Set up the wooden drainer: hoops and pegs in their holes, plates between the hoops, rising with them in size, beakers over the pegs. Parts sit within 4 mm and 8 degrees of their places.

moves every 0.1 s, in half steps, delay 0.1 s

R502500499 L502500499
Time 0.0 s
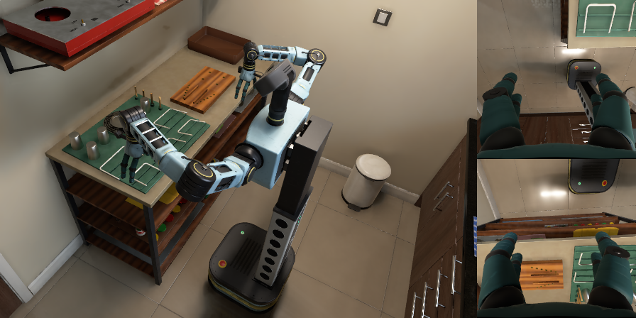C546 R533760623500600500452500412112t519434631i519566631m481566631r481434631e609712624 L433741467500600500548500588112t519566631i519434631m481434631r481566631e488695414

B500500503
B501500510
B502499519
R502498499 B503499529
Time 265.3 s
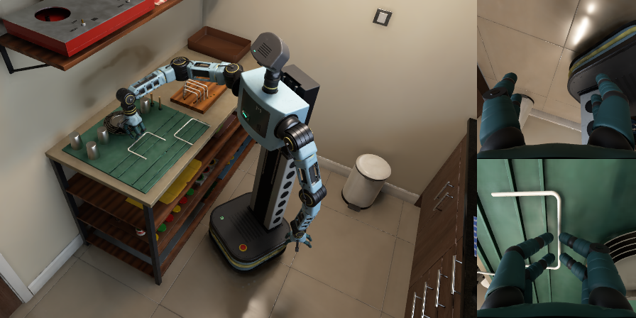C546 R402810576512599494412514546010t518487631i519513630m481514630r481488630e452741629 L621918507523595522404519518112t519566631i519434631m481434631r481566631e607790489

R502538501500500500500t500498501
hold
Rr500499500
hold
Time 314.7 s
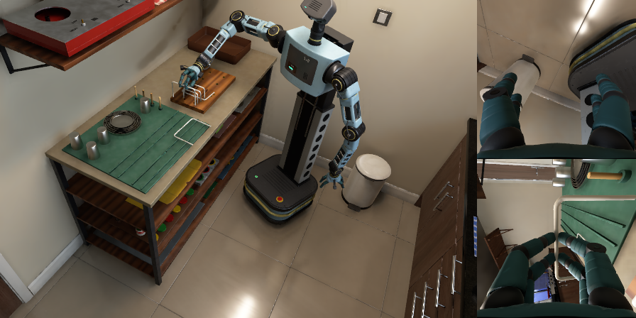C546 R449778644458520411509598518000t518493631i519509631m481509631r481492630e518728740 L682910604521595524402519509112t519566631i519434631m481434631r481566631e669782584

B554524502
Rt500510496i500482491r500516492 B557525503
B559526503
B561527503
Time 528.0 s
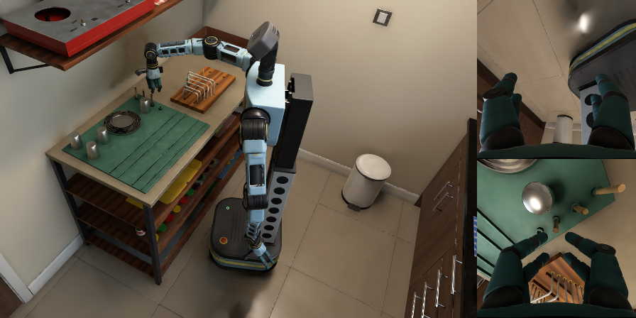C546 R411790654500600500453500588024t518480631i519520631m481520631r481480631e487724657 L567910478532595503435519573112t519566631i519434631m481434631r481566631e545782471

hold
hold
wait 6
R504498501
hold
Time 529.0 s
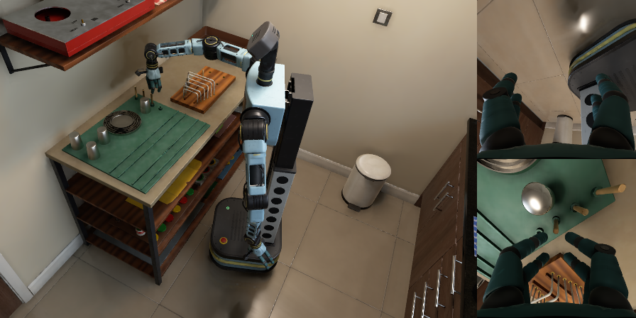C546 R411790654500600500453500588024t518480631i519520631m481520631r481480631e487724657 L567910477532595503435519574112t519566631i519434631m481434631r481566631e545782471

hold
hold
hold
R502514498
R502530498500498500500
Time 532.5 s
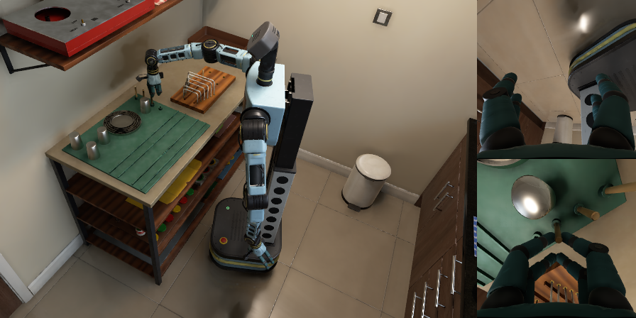C546 R411797654500600500452500588005t518492631i519513631m481506630r481494630e487727656 L567910477532595503435519573112t519566631i519434631m481434631r481566631e545782471

R504444499
R504424499
R502402502
R502398500
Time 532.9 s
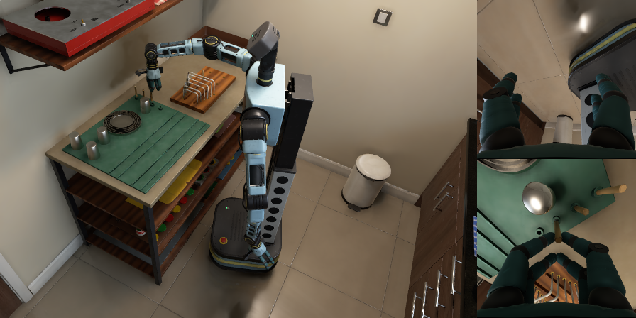C546 R411786654500600500452500588005t518492631i519513631m481506630r481494630e488722658 L567910478532595503435519573112t519566631i519434631m481434631r481566631e545782471

R504406499t500508497i500487495m500491496r500509496e502454500
R504430499t500509496i500485494m500489495r500511495
Ri500484493m500489494
R502482500t500509496
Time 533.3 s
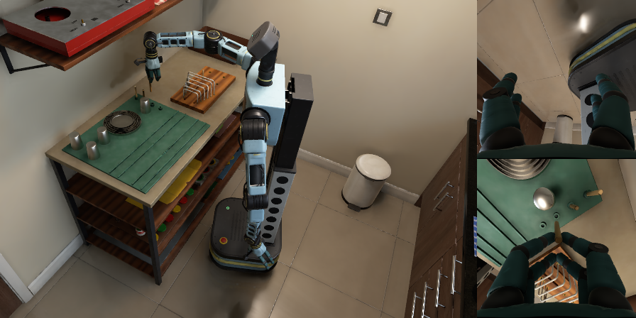C546 R412773654500600500452500588004t518492631i519513631m481505630r481494630e488716659 L567910477532595503435519573112t519566631i519434631m481434631r481566631e545782471

R502494500
hold
hold
R523502517492500497500
R546506538483502494500
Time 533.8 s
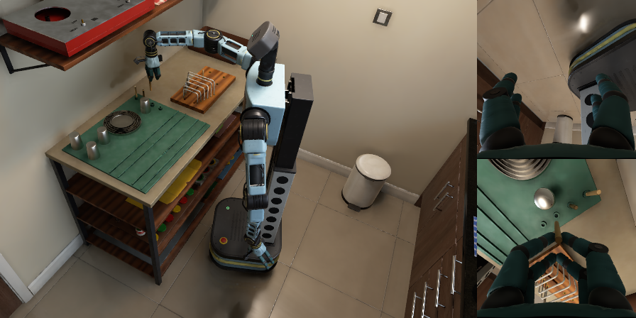C546 R412773654500600499452501588004t518492631i519513631m481505630r481494630e489716659 L567910477532595503435519574112t519566631i519434631m481434631r481566631e545782471

R573508563475504493500
R591508576471504494500t500510496i500484493m500488494r500512494
R602500583473506496500t500511495i500482492m500486493r500514493
R608494582475506497500t500512494i500480490m500485491r500516491
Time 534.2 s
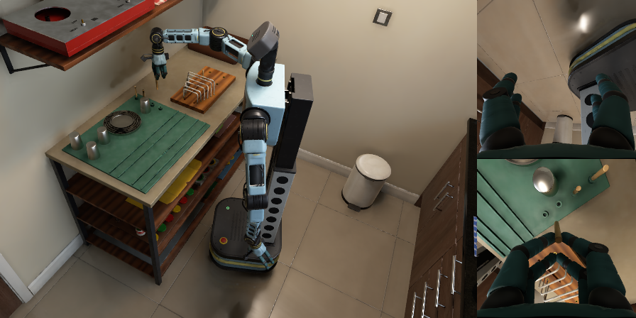C546 R423774663503599487454513588004t518493631i519513631m481505630r481494630e500718672 L567910478532595503435519573112t519566631i519434631m481434631r481566631e545782471

R610486580480508499500i500479490m500484491
R612480580484508502500
R612476580488508502500
R614472579492508503500
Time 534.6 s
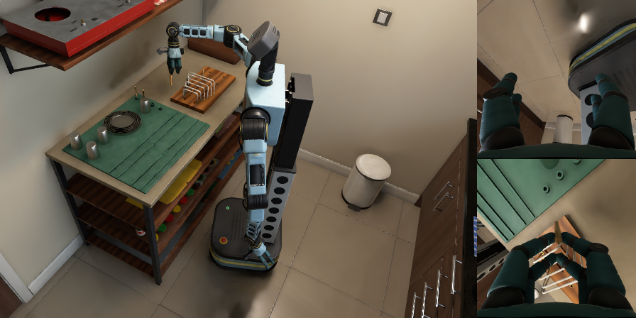C546 R441772676502597476458523588003t518493631i519512631m481505630r481494630e519719684 L567910478532595503435519573112t519566631i519434631m481434631r481566631e545782471

R611468578496508503500
R611466578501508504500
R611464576505506503500
R613464575507504505500
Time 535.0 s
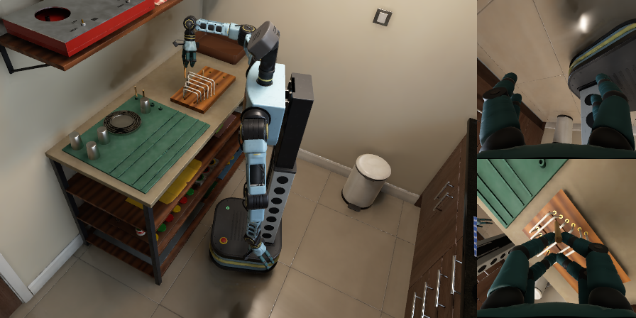C546 R461766691497597474461523589003t518493631i519512631m481505630r481494630e538720689 L567910478532595503435519573112t519566631i519434631m481434631r481566631e545782471

R615468573512502502500
R615474571516500502500
R612488569520496501500e591524490
R610506566524494501500e589528486
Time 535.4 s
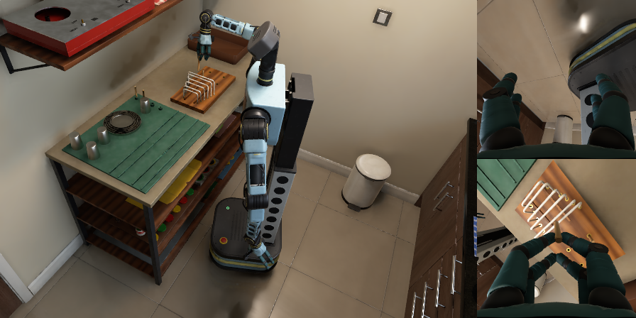C546 R478762701495598481462516591003t518493631i519512631m481505630r481494630e554722689 L567910478531595503435519573112t519566631i519434631m481434631r481566631e545782471

R602538555526490498500
R589568544528488496500
R571594531524488495500
R551608519519488493500
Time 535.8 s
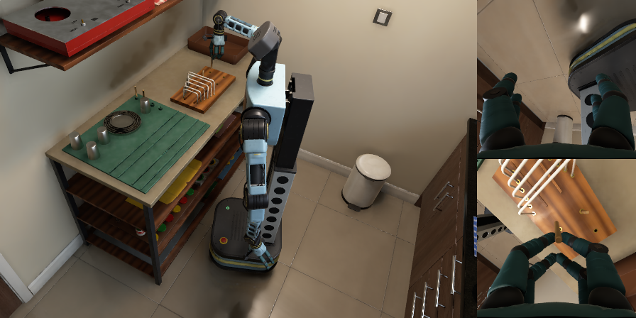C546 R496771711496600496456502590003t518493631i519512631m481505630r481494630e568726685 L568910478531595503435519573112t519566631i519434631m481434631r481566631e545782471

R532606512514492496500e531510488
R517594506510494497500
R508570501
R504546499
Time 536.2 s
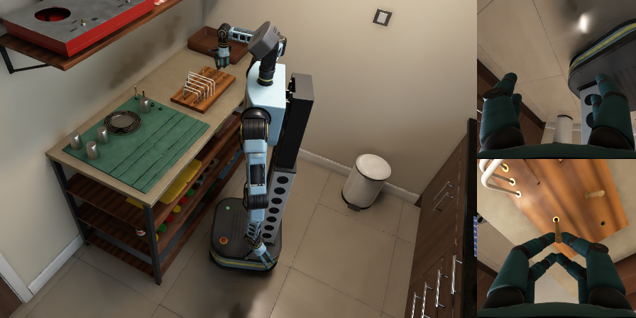C546 R500788713499600502452497588003t518493631i519512631m481505630r481494630e571727684 L567910478531595503435519573112t519566631i519434631m481434631r481566631e545782471

R502524498
hold
hold
hold
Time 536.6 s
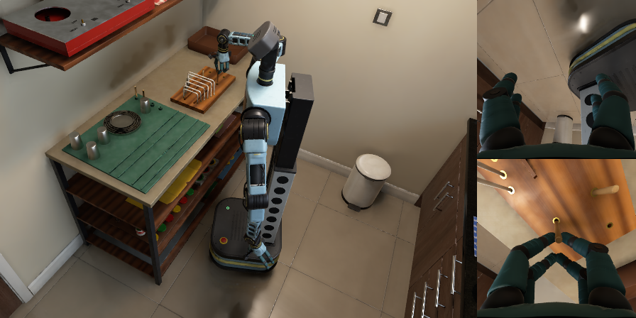C546 R500791713499600503452497588003t518493631i519512631m481505630r481494630e571727684 L568910478531595503435519573112t519566631i519434631m481434631r481566631e545782471

hold
hold
R500498498
R498498498
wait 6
R500502498
R500506498
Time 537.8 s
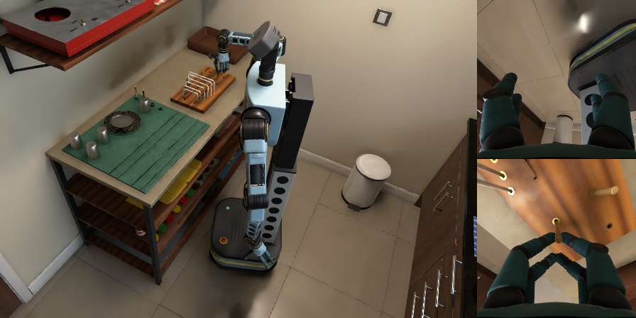C546 R500791713499600503452497588003t518493631i519512631m481505630r481494630e571727684 L568910478531595503435519573112t519566631i519434631m481434631r481566631e545782471

R502510498
R502512498
R502514498
R502512498
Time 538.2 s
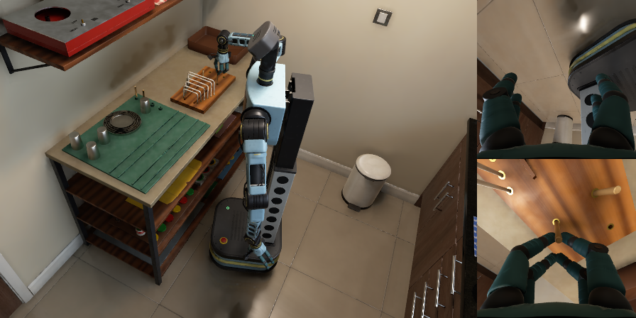C546 R500793713499600503452497588003t518493631i519512631m481505630r481494630e571727684 L568910478531595503435519573112t519566631i519434631m481434631r481566631e545782471

R500508498
R500506498
R500504498
R500504498
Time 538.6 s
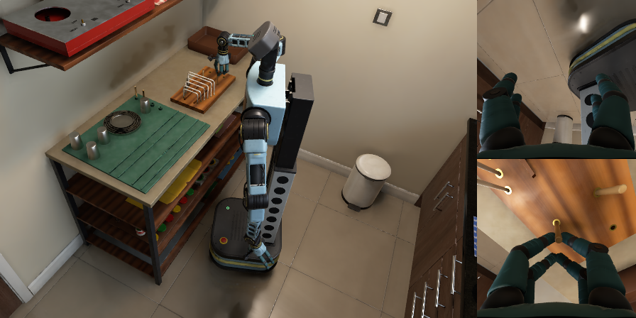C546 R500795713499600503452497588003t518493631i519512631m481505630r481494630e571727684 L568910478531595503435519573112t519566631i519434631m481434631r481566631e545782471

R500504498
R500506498
R500508498
R499510496502500500500
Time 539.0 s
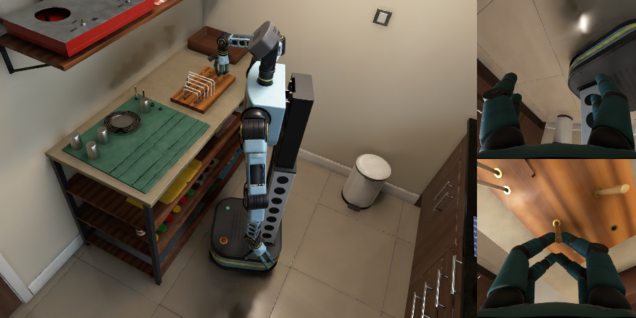C546 R500795713499600503452497588003t518493631i519512631m481505630r481494630e571727684 L568910478531595503435519573112t519566631i519434631m481434631r481566631e545782471

R499512496
R500514498
R500514498
R500512500
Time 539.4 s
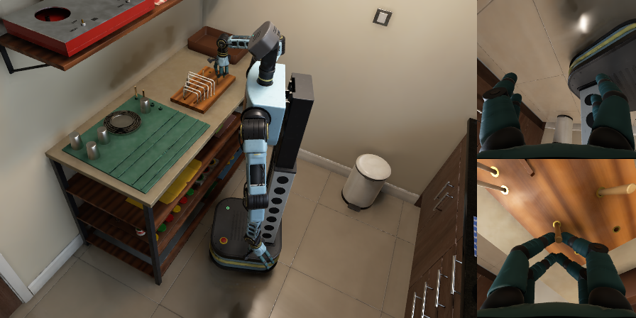C546 R500798713499600504452496588003t518493631i519512631m481505630r481494630e570727684 L568910478531595503435519573112t519566631i519434631m481434631r481566631e545782471

R500508498
R502506498
R502504498
hold
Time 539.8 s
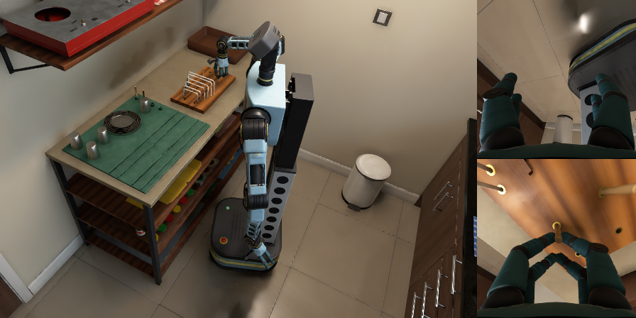C546 R500799713499600504452496588003t518493631i519512631m481505630r481494630e570727685 L568910478531595503435519573112t519566631i519434631m481434631r481566631e545782471

R500502498
hold
hold
Rt500510496i500481491m500486493r500514493
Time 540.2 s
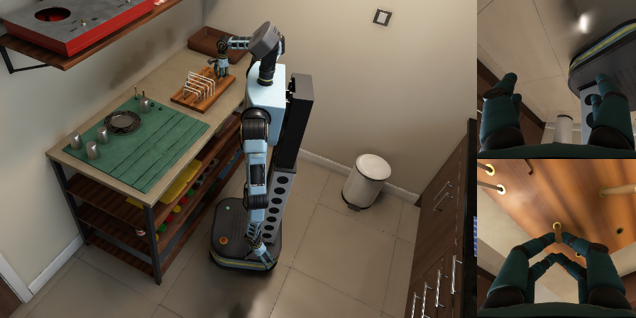C546 R500800712499600504452496588004t518493631i519512631m481505630r481494630e570727685 L568910478531595503435519573112t519566631i519434631m481434631r481566631e545782471

Rt500504498i500491496m500493497r500507497
Rt500499500i500501500m500501500r500499500
Rt500498500i500503500m500502500r500497500
R500500500t500496500i500504500m500504500r500496500
Rt500487500i500511500m500512500r500489500
Ri500508500m500512501r500489501
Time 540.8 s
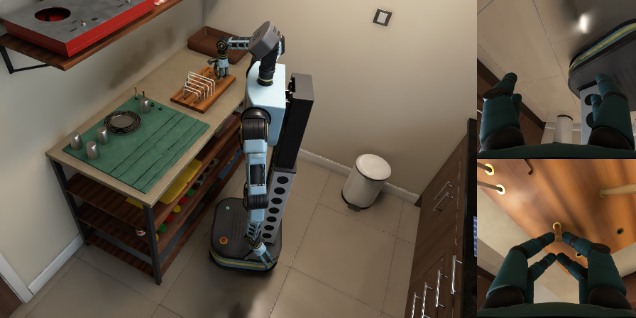C546 R500800713499600504452496588011t518489631i519516631m481509630r481490630e570727685 L567910478531595503435519573112t519566631i519434631m481434631r481566631e545782471

Rt500492500i500503500m500510501r500491501
Rt500498500
Rm500503500r500497500
hold
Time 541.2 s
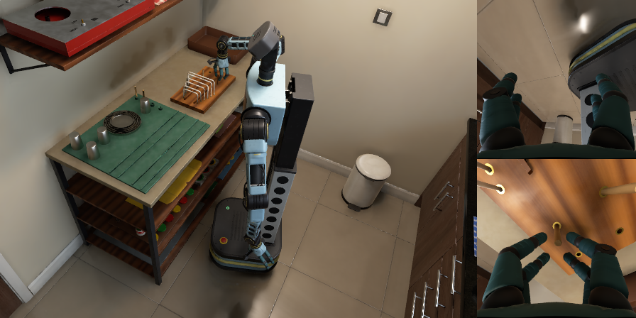C546 R500800713499600504452496588026t518479631i519521631m481520631r481481631e570727685 L568910478531595503435519573112t519566631i519434631m481434631r481566631e545782471

hold
hold
R500486498
R500468498e506506497
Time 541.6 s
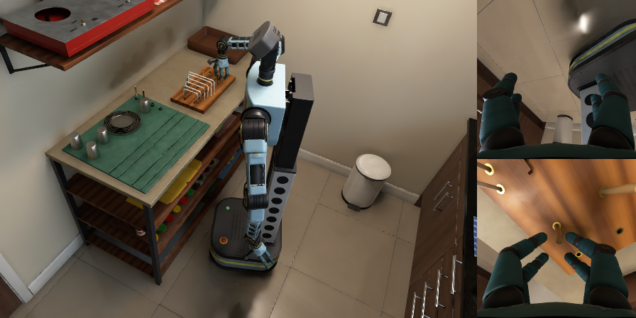C546 R500799713499600504452496588026t518479631i519521631m481521631r481479631e570727685 L568910478531595503435519573112t519566631i519434631m481434631r481566631e545782471

R500446498e510506497
R502426498e508502497
R502408498e508500497
R500398498e502498500
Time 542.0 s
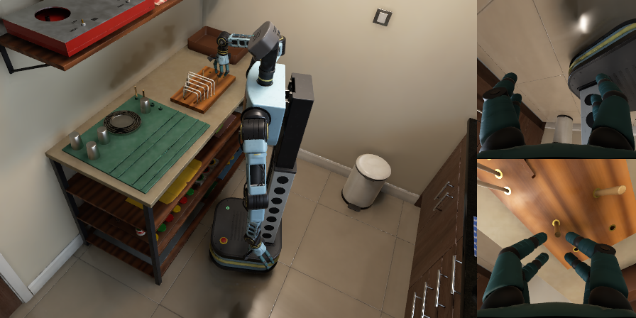C546 R500791713499600504452496588026t518479631i519521631m481521631r481479631e572727684 L567910478531595503435519574112t519566631i519434631m481434631r481566631e545782471

R500406498e498500500
R500424498
R500452498
hold
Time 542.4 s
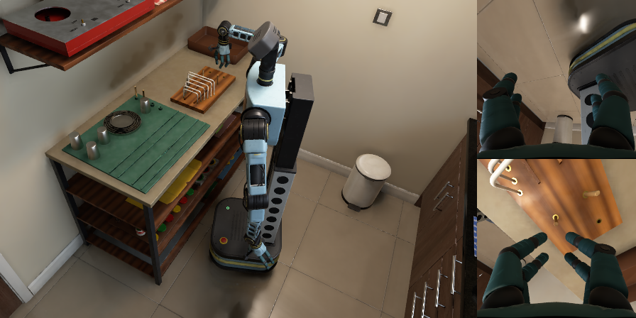C546 R500775712499600504452496588026t518479631i519521631m481521631r481479631e572727684 L568910478531595503435519573112t519566631i519434631m481434631r481566631e545782471

hold
hold
hold
B500500502
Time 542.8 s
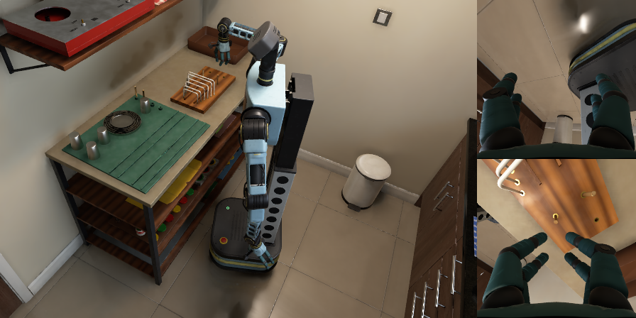C546 R500774713499600504452496588026t518479631i519521631m481521631r481479631e571727684 L568910478531595503435519573112t519566631i519434631m481434631r481566631e545782471

B500501513
B500504529
B499506545
R499496494 B499507557
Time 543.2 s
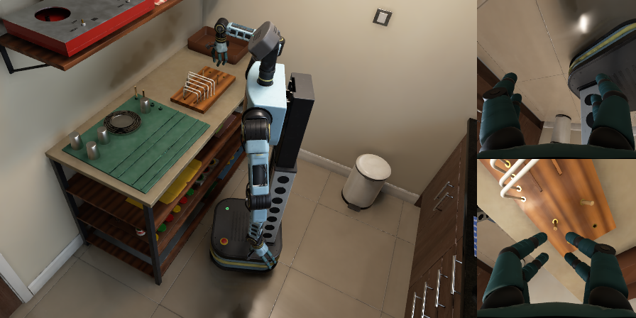C546 R491775708499600503447497585026t518479631i519521631m481521631r481479631e562727683 L572910477531595505431519569112t519566631i519434631m481434631r481566631e552782469

B499507563
B499507561
B499507554
B499505542
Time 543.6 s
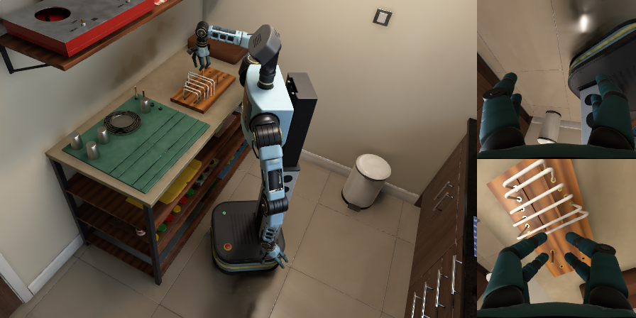C546 R463774688498600503431496573026t518479631i519521631m481521631r481479631e539727679 L589910478530595511418519554112t519566631i519434631m481434631r481566631e569782466

B499503525
hold
hold
hold
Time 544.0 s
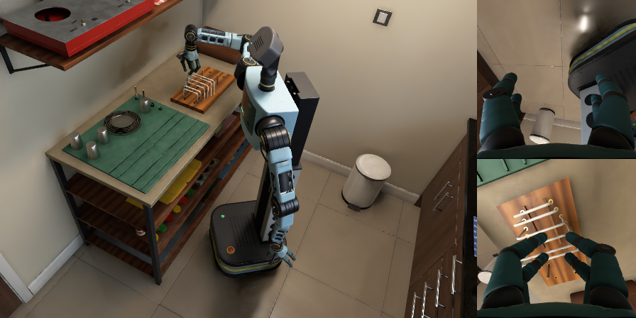C546 R458774682498600503428496569026t518479631i519521631m481521631r481479631e534727677 L593910479529595512416519550112t519566631i519434631m481434631r481566631e573782466

hold
hold
R472502485500504500500t500501500i500499500m500499500r500501500
R444506474500508500500
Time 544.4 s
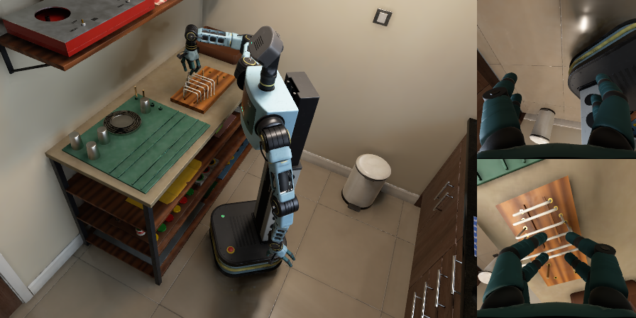C546 R457774682498600503429496570025t518479631i519521631m481521631r481479631e534727677 L593910479529595512416519551112t519566631i519434631m481434631r481566631e573782466

R411510462498514500500
R392512455498516500500
R383512449498518500500
R381512447498518500500
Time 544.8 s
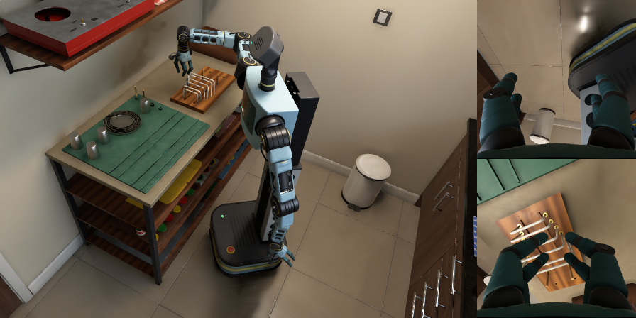C546 R441776676499600502435498576024t518480631i519520631m481520631r481480631e517723677 L593910479529595512416519551112t519566631i519434631m481434631r481566631e573782466

R379512447500518500500
R379514447500518502500
R379512447500518502500
R381514447500518502500e381484425
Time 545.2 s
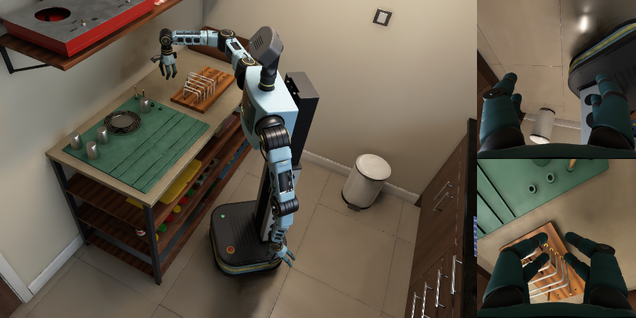C546 R423779669501600501442499581024t518480631i519520631m481520631r481480631e497721670 L593910479529595512416519551112t519566631i519434631m481434631r481566631e573782466

R383514447500518502500e383490415
R390516453500516502500
R419528464500512502500
R449544477
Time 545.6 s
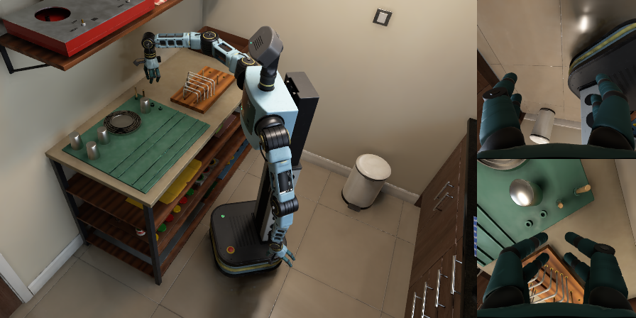C546 R402782661501600500451501587024t518480631i519520631m481520631r481480631e478720655 L593910479529595512416519551112t519566631i519434631m481434631r481566631e573782466

R478546488
R492540497502502502500
R498524500
R502512500
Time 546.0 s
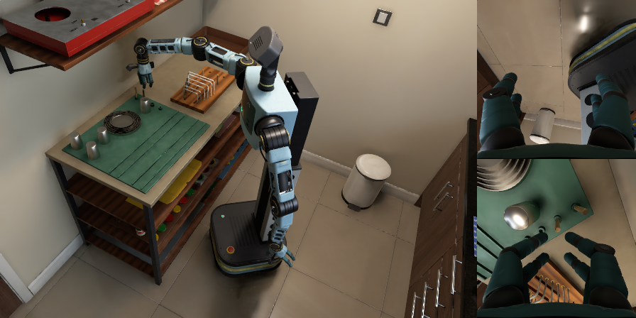C546 R399789659501600500452500588024t518480631i519520631m481520631r481480631e474723650 L593910479529595512416519551112t519566631i519434631m481434631r481566631e573782466

R502502498500500502500
hold
hold
R502498500
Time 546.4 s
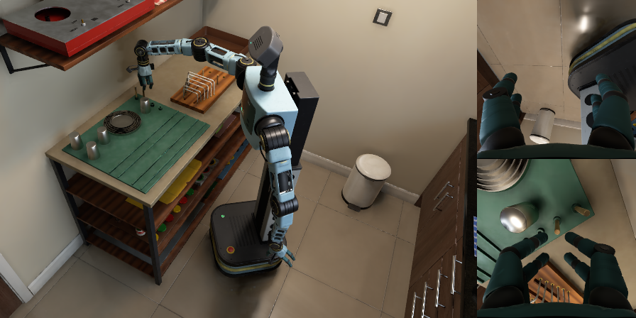C546 R399790659500600500452500588024t518480631i519520631m481520631r481480631e474724651 L593910479529595512416519551112t519566631i519434631m481434631r481566631e573782466

hold
hold
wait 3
R504498499
hold
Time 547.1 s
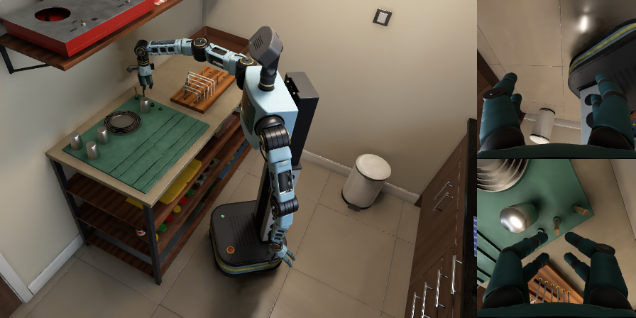C546 R399790660500600500452500588024t518480631i519520631m481520631r481480631e474724651 L593910479529595512416519551112t519566631i519434631m481434631r481566631e573782466

hold
hold
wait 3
R504512501
R504526503
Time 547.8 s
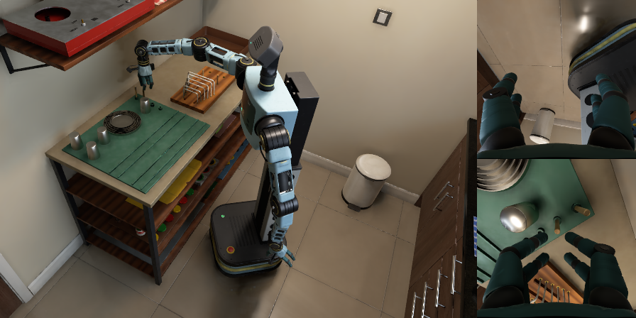C546 R399790660500600500452500588024t518480631i519520631m481520631r481480631e475724651 L593910479529595512416519551112t519566631i519434631m481434631r481566631e573782466

R502536502
R502538502
R502532500
R502526500
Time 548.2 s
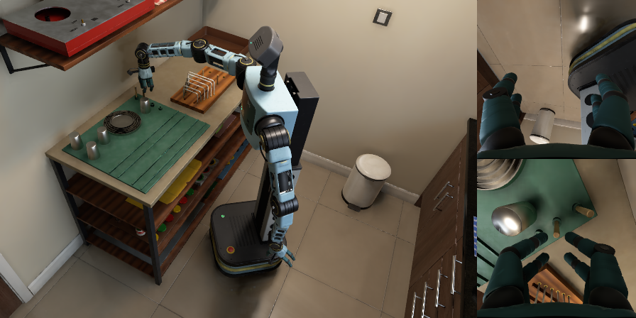C546 R399796660500600500452500588024t518480631i519520631m481520631r481480631e474727650 L593910479529595512416519551112t519566631i519434631m481434631r481566631e573782466

R502516500
hold
hold
hold
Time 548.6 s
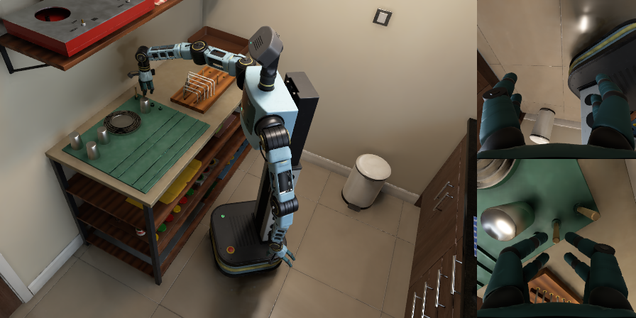C546 R399799660500600500452500588024t518480631i519520631m481520631r481480631e473728649 L593910479529595512416519551112t519566631i519434631m481434631r481566631e573782466

hold
Rt500505500i500495500m500495500r500504500
hold
Rt500505500i500494500m500495500r500504500
Rt500505500i500494500m500495500r500504500
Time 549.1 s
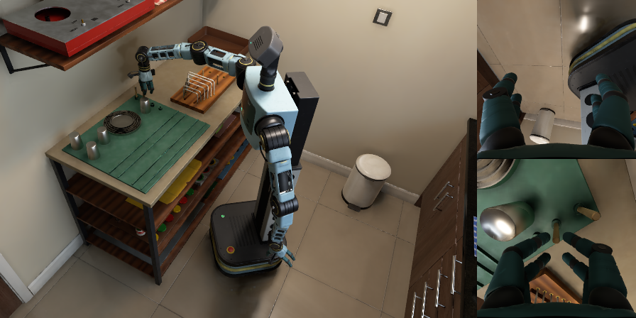C546 R399799660500600500452500588015t518485631i519516631m481516631r481483631e473728649 L593910479529595512416519551112t519566631i519434631m481434631r481566631e573782466

Rt500505500i500494500m500495500r500504500
Rt500505500i500494500m500495500r500504500
Rt500501500i500499500m500495500r500504500
Rm500495500r500504500
